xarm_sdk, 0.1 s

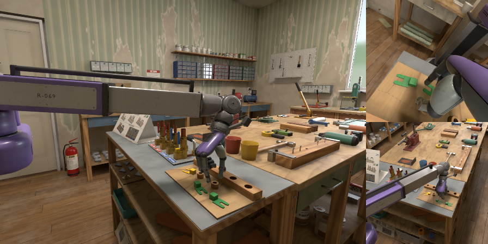R 572 -418 60, 5 -23 -97, -97 21 -10, 12, tips 15 25 122, 15 69 123, 6 36 87, -9 31 79, -18 32 70. Base. Camera 167 -767 323, 62 77 -18, 78 -63 0
arm.set_servo_cartesian([571.6, -417.7, 60.2, -174.1, -12.2, -103.5])
arm.set_gripper_position(113)
arm.move_thumb(14.8, 25.3, 121.9)
arm.move_index(14.9, 69.1, 122.6)
arm.move_middle(6.4, 36.3, 86.6)
arm.move_ring(-8.8, 31.4, 78.6)
arm.move_little(-17.9, 32.2, 70.1)
base.move(0.0, 0.0, 0.0)

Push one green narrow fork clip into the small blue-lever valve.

arm.set_servo_cartesian([550.5, -408.8, 56.3, -179.0, -22.1, -92.5])
arm.set_gripper_position(111)
arm.move_thumb(14.7, 25.8, 121.6)
arm.move_index(14.8, 69.1, 122.6)
arm.move_middle(6.4, 36.4, 86.8)
arm.move_ring(-8.8, 31.1, 77.9)
arm.move_little(-17.7, 32.5, 70.9)
base.move(-0.1, 0.0, 0.0)
